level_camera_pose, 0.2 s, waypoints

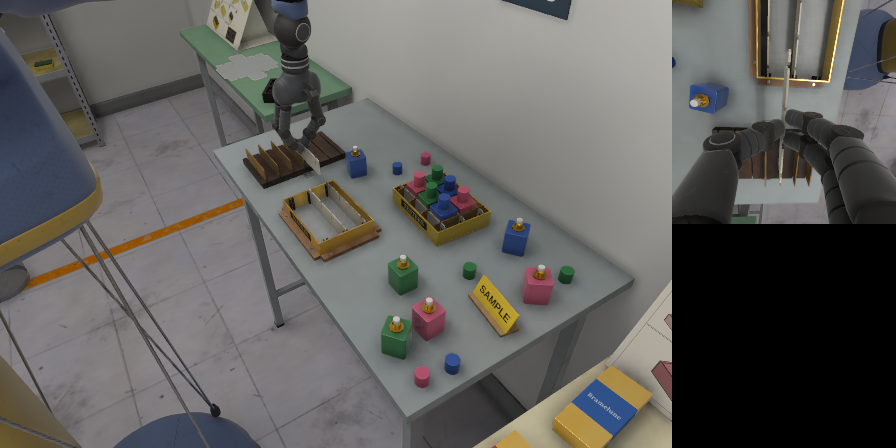R -135 606 1025, -6 100 -2, -87 -6 -49, 0, tips 0 -10 176, 15 9 177, -15 9 177. Base. Camera 748, -5 65 76, 100 8 0
R466651506494600498413494451000t500500500i500500500m500500500 B500500500

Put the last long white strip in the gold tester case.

R468652482493600496413492451000t500517492i500487494m500486494
